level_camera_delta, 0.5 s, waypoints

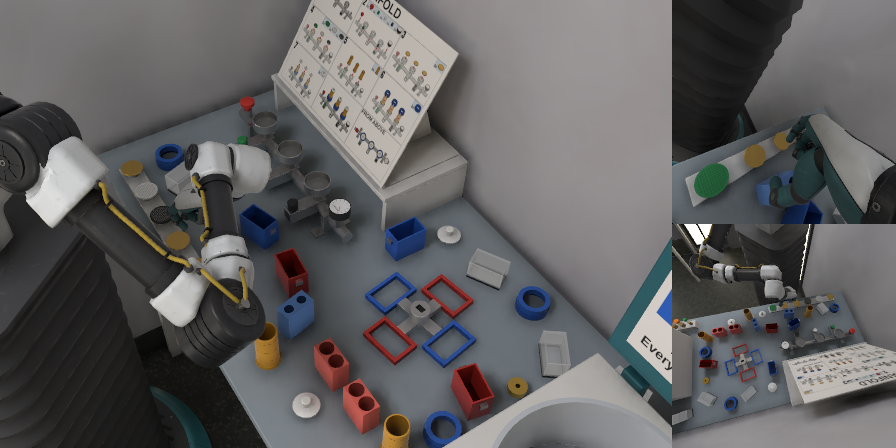R -248 1084 952, 0 100 0, -91 0 41, 37, tips 15 11 114, 15 82 114, 6 44 74, -10 40 66, -21 39 60. Base. Camera 1186, 0 74 67, 100 0 0

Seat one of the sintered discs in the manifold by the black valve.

R479557485500492500484t500507497i501493497m500500498r500500499l500500498 B500500500
